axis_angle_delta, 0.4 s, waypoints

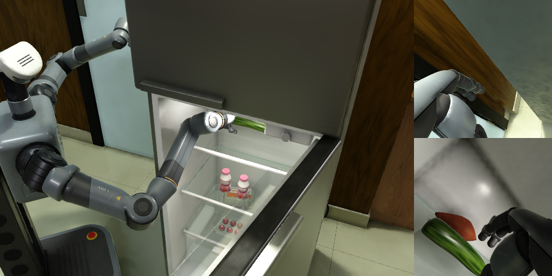R 759 -96 853, 59 17 -79, 66 48 59, 60, tips 17 9 124, 27 85 125, 6 86 125, -16 86 121. L 560 334 915, 0 0 -100, -100 0 0, 96, tips 17 13 122, 29 -106 124, 6 -107 125, -18 -107 121. Camera 201 -1128 1600, 31 76 -58, 92 -38 0

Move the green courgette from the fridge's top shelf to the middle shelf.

right position: 6.3 5.0 -2.3; rotation: -0.47 0.88 -0.05 8.0; gripper: 6.0; thumb: 0.0 0.0 0.0; index: 0.0 0.0 0.0; middle: 0.0 0.0 0.0; ring: 0.0 0.0 0.0
left position: 0.0 0.0 0.0
